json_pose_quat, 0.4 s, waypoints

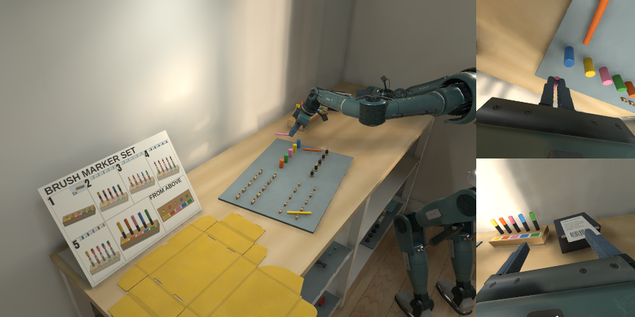R 654 209 108, 67 72 -18, 73 -68 0, 110. L 424 665 71, 22 39 -89, -87 49 0, 9. Base. Camera -836 1264 795, 82 -23 -53, -27 -96 0
{"right": {"position": [0.654, 0.209, 0.108], "rotation": [0.254, -0.705, -0.307, -0.587], "gripper": 0.110}, "left": {"position": [0.424, 0.665, 0.071], "rotation": [0.200, -0.490, 0.840, 0.115], "gripper": 0.009}, "base": [0.000, 0.000, 0.000]}

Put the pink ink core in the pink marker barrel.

{"left": {"position": [0.455, 0.630, 0.107], "rotation": [0.081, -0.667, 0.737, 0.070], "gripper": 0.000}}
